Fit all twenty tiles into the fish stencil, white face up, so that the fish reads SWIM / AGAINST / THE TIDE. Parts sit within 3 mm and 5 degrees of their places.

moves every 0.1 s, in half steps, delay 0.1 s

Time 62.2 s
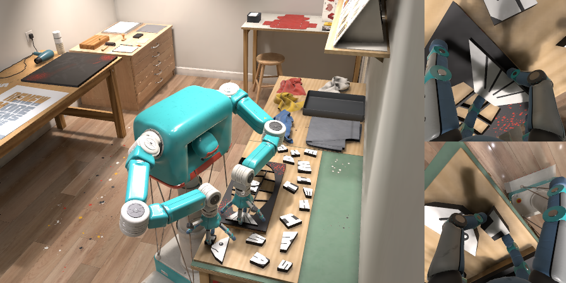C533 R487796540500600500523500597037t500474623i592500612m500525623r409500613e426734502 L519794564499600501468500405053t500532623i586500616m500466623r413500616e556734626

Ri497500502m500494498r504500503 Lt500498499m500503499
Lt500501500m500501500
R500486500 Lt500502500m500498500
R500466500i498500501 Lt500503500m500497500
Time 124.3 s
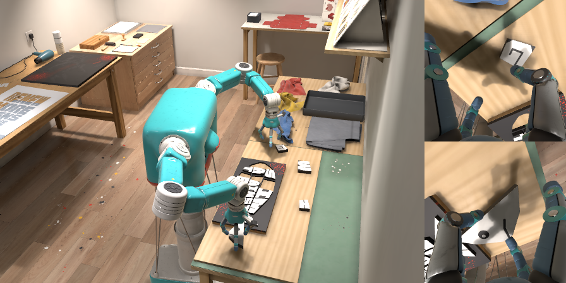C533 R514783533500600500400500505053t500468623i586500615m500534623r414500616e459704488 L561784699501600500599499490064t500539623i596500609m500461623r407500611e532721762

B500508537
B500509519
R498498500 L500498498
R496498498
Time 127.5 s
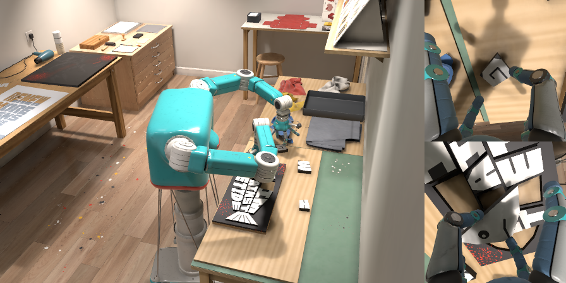C533 R546784642499600492508508599053t500468623i586500615m500534623r414500616e540734575 L576789696500600500525500403060t500537623i596500609m500463623r410500614e533727753

R517506585500540500500 L502510500
R511508553500526500500
R506504526502512498500 L498498500
R501500510
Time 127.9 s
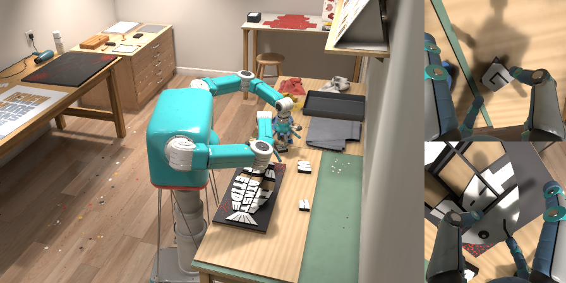C533 R549786655497600491529509595053t500468623i586500615m500534623r414500616e537734588 L577791696500600500522500403060t500537623i596500609m500463623r410500614e533728752

hold
R498498500500500500500
hold
hold
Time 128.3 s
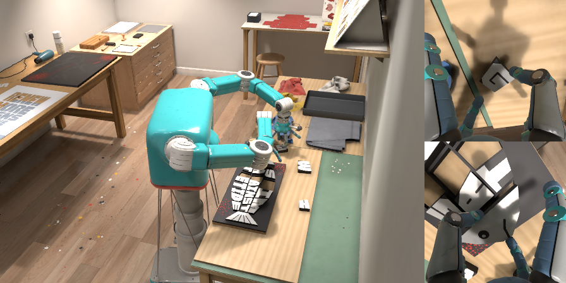C533 R549786656498600492529508595053t500468623i586500615m500534623r414500616e536734589 L577791696500600500523500403060t500537623i596500609m500463623r410500614e533728752

R496500498 L496506500
R494504496502502498500 L494516498500502498500
R496506496 L496522498
R498508498500500500500 L498524498t500497500m500503500r494500495
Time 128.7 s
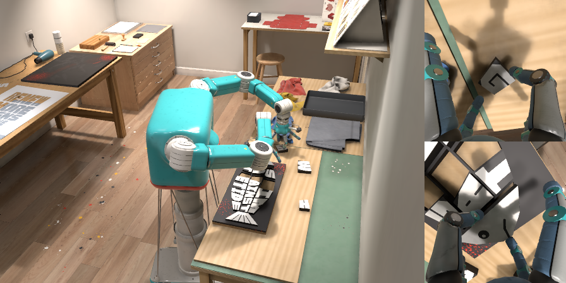C533 R548788655498600493530507595053t500468623i586500615m500534623r414500616e536735588 L576794696500600500522500402060t500537623i596500609m500463623r410500614e533730752

R498510500 L500520500t500495500m500505500
R498510502 L498512500t500495500m500505500
R498508500 L498504500t500495500m500505500
R498508500 Lt500499500m500501500
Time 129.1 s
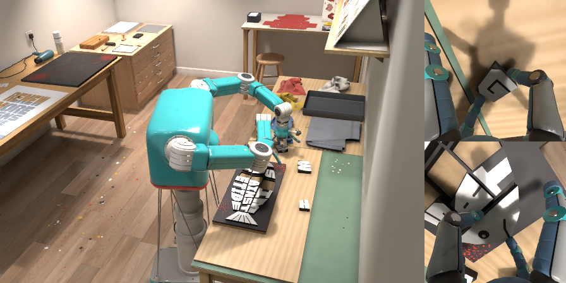C533 R548790655498600492530508595053t500468623i586500615m500534623r414500616e536737588 L576798695500600500522500402050t500532623i596500609m500468623r405500609e533732752

Lt500496499i499500501m500506499r501500500
Li497500503r502500502
Lt500495499i496500503r503500503
R498498500 Li496500503
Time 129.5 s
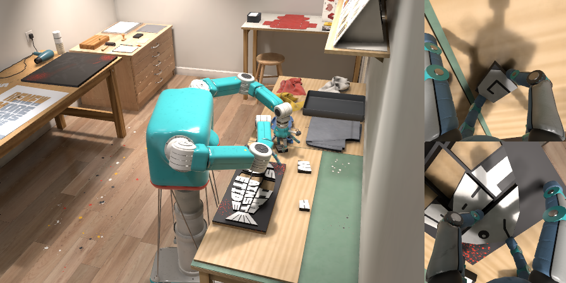C533 R548791656498600492530508595053t500468623i586500615m500534623r414500616e536737588 L577798696500600500522500402049t500531623i595500610m500469623r407500612e533732752

Li497500502r502500501
Li495500503m500506498
Rt500503499 Li495500503r502500501
Rt500501500m500497500 Lr504500503
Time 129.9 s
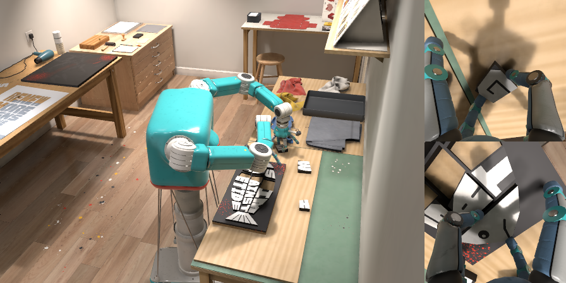C533 R548791656498600492530508595053t500468623i586500615m500534623r414500616e536737588 L577798695500600500522500402048t500530623i588500614m500469623r410500613e533732752

Rt500499500m500501500
Rt500498500m500502500
Rt500497500m500503500
R498488500t500496500m500503500
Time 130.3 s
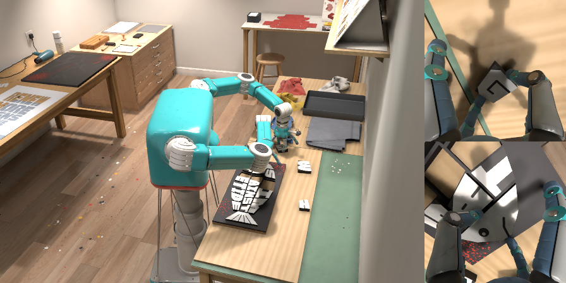C533 R548791656498600492530508595056t500466623i586500615m500536623r414500616e536737588 L577798695500600500522500402048t500530623i587500615m500469623r413500616e533732752

R500476498t500498500m500501500 L498496500
R507470488502498500500t500498500i505500497m500501500r495500497 L498480500
R516472469i507500495r494500496 L498458498
R530480440502496500500i508500495r492500494 L491446485500494500500
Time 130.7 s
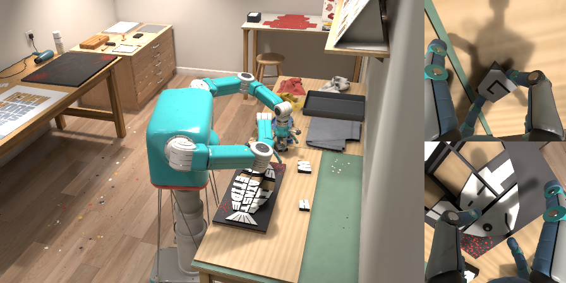C533 R550786652498600493529507595061t500463623i590500613m500537624r411500614e537735585 L576794695500600500522500402048t500530623i587500615m500469623r413500616e533730752

R543492417502492500500r494500495e517494419 L480448467500484500500
R550498405502490500500i504500497e514492411 L462462438500472500500
R552498402502492500500r497500498 L448478409500460500500
R550498403502492500500 L439490398500454500500
